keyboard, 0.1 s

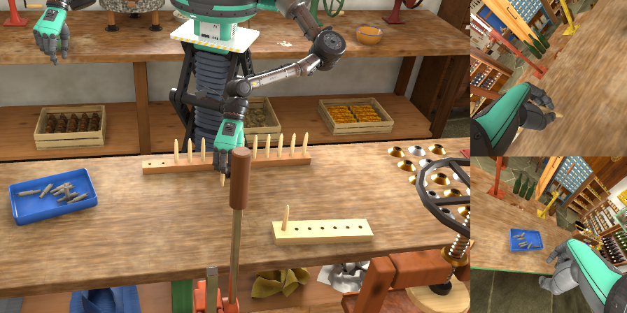R -479 584 1246, 0 100 0, -22 0 -98, 19, tips 15 23 125, 15 70 125, 6 44 74, -10 41 66, -21 39 59. L 8 786 1026, 2 100 2, 23 -2 97, 3, tips 16 -40 124, 22 -58 123, 3 -58 122, -10 -40 66, -22 -39 60. Base. Camera 913, 3 59 81, 100 -6 0

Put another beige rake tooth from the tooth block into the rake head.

R> x1 L> a22 w10 e2 x3
